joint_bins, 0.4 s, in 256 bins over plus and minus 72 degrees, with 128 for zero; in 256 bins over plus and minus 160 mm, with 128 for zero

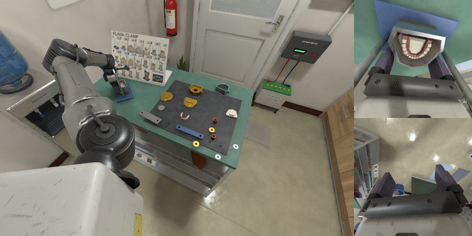R joints 99 62 -89 109 97 -98 47, 479 -336 299, 0 0 -100, 0 -100 0, 94. L joints 78 124 -130 57 129 -55 -65, -132 839 70, 0 1 -100, 29 -96 0, 82. Torso joints 415. Base. Head 83 53. Camera 169 74 676, 7 60 -80, 99 -12 0

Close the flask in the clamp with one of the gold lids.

128 128 128 128 128 128 128 255 119 138 131 138 131 130 129 222 128 128 128 128 128 128
